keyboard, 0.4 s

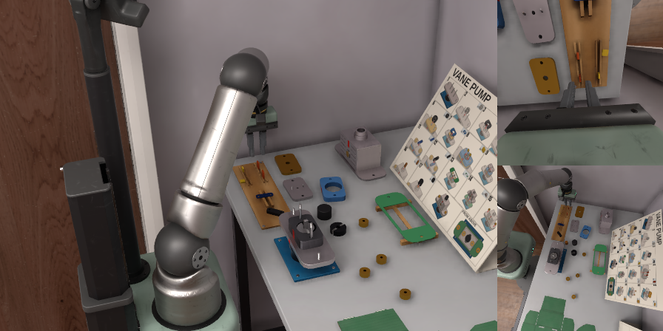R -27 1070 1745, 1 100 0, -97 1 -26, 20. Base. Camera 1993, -3 54 84, 100 5 0

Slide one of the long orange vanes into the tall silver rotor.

> f22
